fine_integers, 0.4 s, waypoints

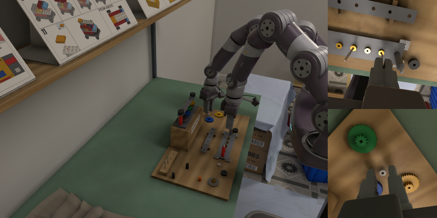R 513 -203 46, 0 0 -100, -49 -87 0, 21. L 375 -37 98, 0 0 -100, 1 -100 0, 2. Base. Camera 253 937 789, 34 -77 -54, -91 -40 -1
51258,-20307,4646,-30392,7891,22,2063,37499,-3695,9778,-31408,-233,9,240,0,0,0

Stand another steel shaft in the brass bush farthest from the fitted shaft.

51268,-20319,4630,-30390,7890,25,2063,37415,-3630,8754,-31429,-237,-96,40,5,5,1
